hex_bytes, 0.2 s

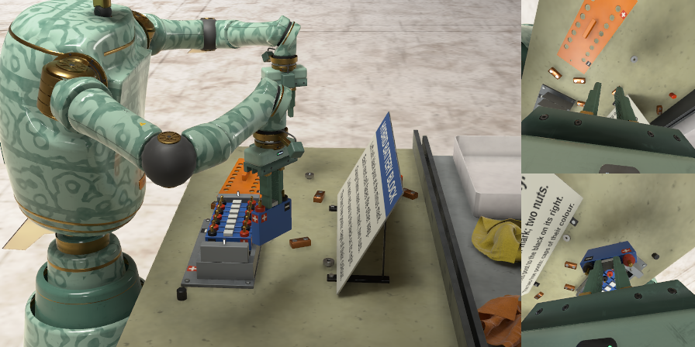R 11 677 1514, 1 100 0, -67 0 -74, 20. L 49 663 2039, -1 100 -1, 96 1 27, 26. Base. Camera 875, -1 38 93, 100 2 0

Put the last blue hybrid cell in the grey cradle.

6BC85A7D37E1809AC9FFF800800800800800800C47800800800
